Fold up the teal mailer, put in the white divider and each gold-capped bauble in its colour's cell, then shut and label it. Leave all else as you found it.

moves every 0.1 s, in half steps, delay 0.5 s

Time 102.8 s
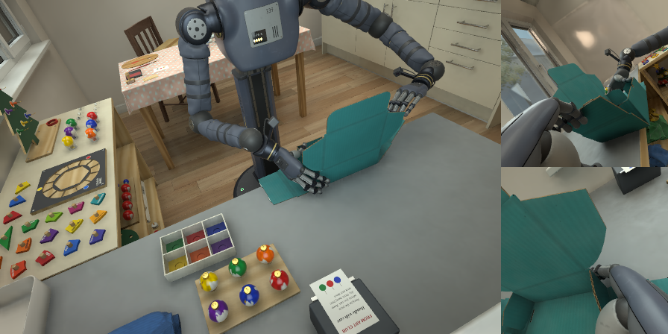C540 R526648417584542534522531407096t509467609i522615620m504618623r487631604l475610598e426634483 L591638451450574456555567549048t516479624i520418626m504414625r487412621l472410609e614600556

L430526472509508487500
L447538479515506478500i500497499
L465544484517504475500
L484530492511502483500i500498500
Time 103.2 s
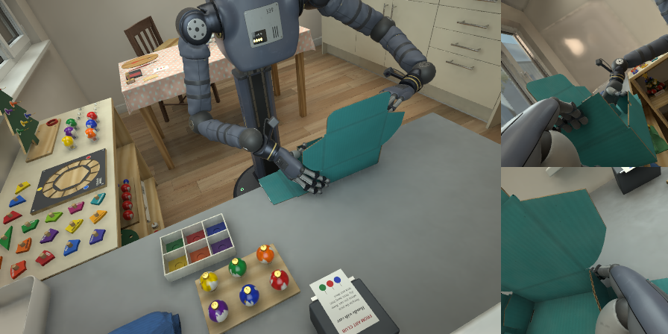C540 R526648417584542534522531407096t509467609i522615620m504618623r487631604l475610598e426634483 L573635445446575462561566544064t515493624i521414626m504413625r487412621l472410609e613602548

Li500500501
hold
Li500501500
L500504500502502497500t500495500i500503500m500504500r500504500l500503500
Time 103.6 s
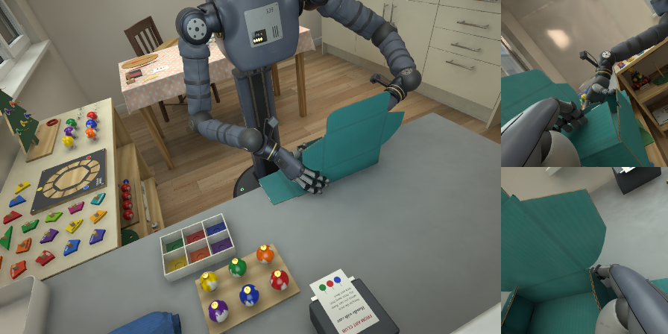C540 R526648417584542534522531407096t509467609i522615620m504618623r487631604l475610598e426634483 L562642440456585471571553547066t515493624i521412625m504413625r487412621l472410609e613603539

L494512498508504488500i500504500m500505500r500505500l500504500
L489520498515506478500t500495500i500504500m501500500r500505500l500504500
L490526501518506473500t500492500m501501500
L492526502515506474500t501492500m500501500
